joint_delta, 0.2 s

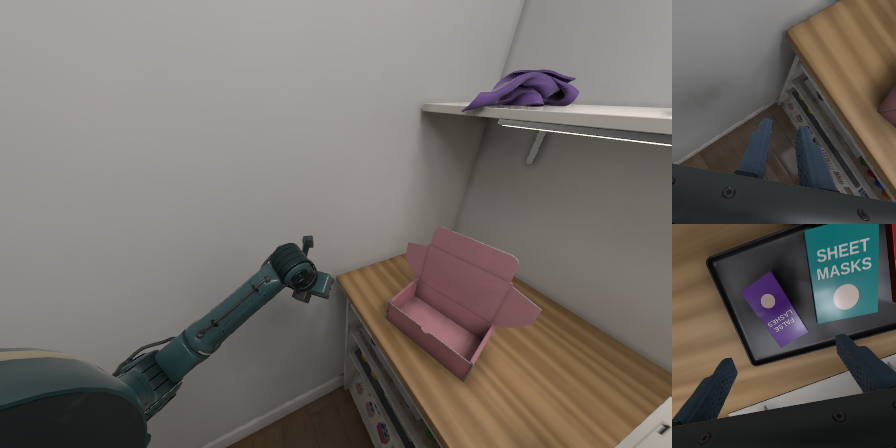R joints 95 86 -111 80 94 -74 46, 376 -587 121, 1 1 -100, -80 -60 -1, 101. L joints 25 31 -27 115 26 -95 34, 498 212 131, 50 -1 -87, -3 -100 0, 25. Torso joints 499. Base. Head 19 31. Camera 115 29 591, 81 28 -51, 32 -95 0

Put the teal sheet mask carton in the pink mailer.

R445496484398545557397500 L500500500499500500500500 B500500500
